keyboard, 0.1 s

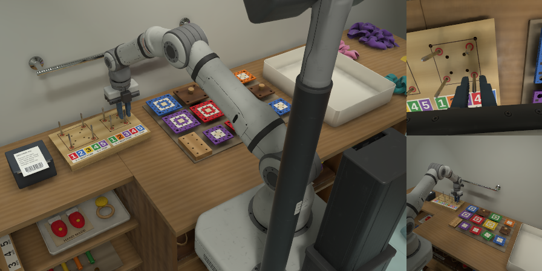R -260 923 1216, 0 100 0, 84 0 55, 17. Base. Camera 994, 1 64 77, 100 -2 0

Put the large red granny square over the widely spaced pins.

> r4
